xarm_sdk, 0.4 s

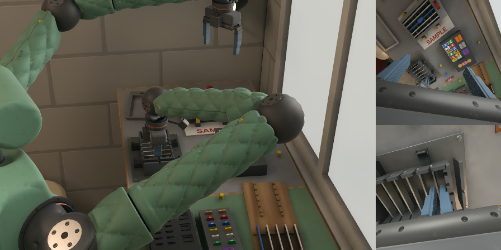R 628 47 42, 0 0 -100, -64 -77 0, 8. L 916 31 341, 0 0 -100, 0 -100 0, 110. Base. Camera -450 -1016 1127, 64 55 -54, 66 -75 1
right.set_servo_cartesian([627.9, 46.9, 41.7, 179.9, 0.1, -39.8])
right.set_gripper_position(62)
left.set_servo_cartesian([915.5, 31.4, 340.8, -179.9, 0.2, 0.1])
left.set_gripper_position(850)
base.move(0.0, 0.0, 0.0)

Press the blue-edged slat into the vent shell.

right.set_servo_cartesian([625.8, 35.3, 90.5, 179.8, 0.1, -41.8])
right.set_gripper_position(70)
left.set_servo_cartesian([915.6, 31.6, 340.6, -179.9, 0.2, 0.1])
